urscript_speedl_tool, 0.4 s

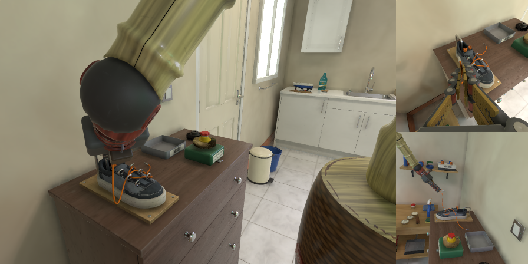R -187 207 434, -38 59 71, 88 -1 48, 3. Base. Camera 440, 0 33 94, 100 -1 0

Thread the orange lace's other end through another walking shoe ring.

speedl(in_tool([0.207, -0.051, -0.114, 0.01, -0.39, 0.00]), a=5)
rq_move(254)
set_base([0.000, 0.000, 0.000])
